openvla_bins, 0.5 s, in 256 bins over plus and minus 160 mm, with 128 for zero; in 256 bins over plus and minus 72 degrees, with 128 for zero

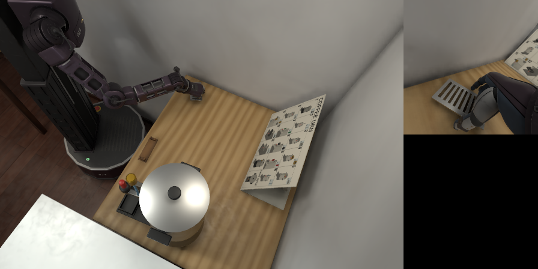R -30 -208 1389, -7 18 98, 100 -2 7, 46, tips 13 -1 105, 13 79 105, 5 36 62, -9 34 55, -18 33 50. Base. Camera 1152, 5 -47 -88

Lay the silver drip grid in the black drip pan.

128 129 130 128 128 128 108 128 132 128 128 124 128 128 128 128 128 128 128 128 128 128 128 128 128
